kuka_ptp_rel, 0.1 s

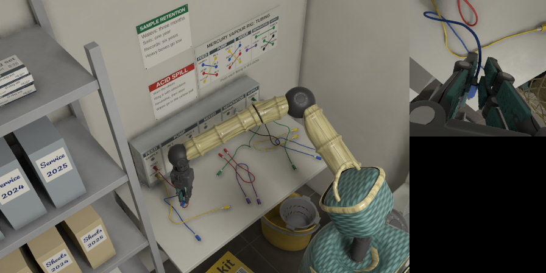R joints 121 13 63 91 -56 -71 -54, 725 119 160, -3 4 -100, -87 -50 1, 13. Torso joints 576. Base. Camera -166 687 1539, 56 -44 -71, -67 -74 -7

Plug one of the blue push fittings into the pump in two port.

PTP_REL {A1 0.56, A2 0.16, A3 -0.92, A4 -0.19, A5 0.61, A6 0.47, A7 3.17}
GRIP(0.4)
